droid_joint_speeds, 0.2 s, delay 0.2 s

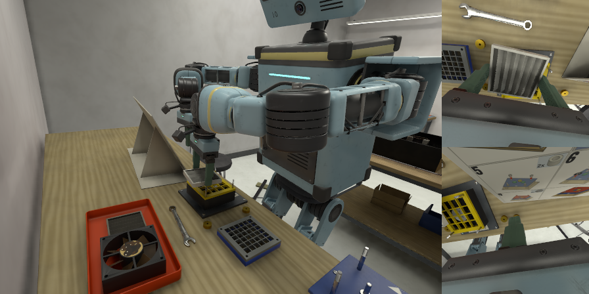R joints 99 62 -97 131 86 -81 62, 330 -245 143, -2 7 -100, 11 -99 -7, 0. L joints 95 9 -96 100 -97 84 -90, 367 -31 118, 1 0 -100, -4 -100 0, 91. Torso joints 505. Base. Camera 628 527 432, -47 -82 -34, -88 47 8

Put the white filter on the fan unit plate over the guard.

[0.00, 0.00, 0.00, 0.00, 0.00, 0.00, 0.00, 1.00, -0.16, -0.14, -0.13, 0.00, -0.17, -0.07, 0.43, 0.20, 0.000, 0.000, 0.000, 0.00]
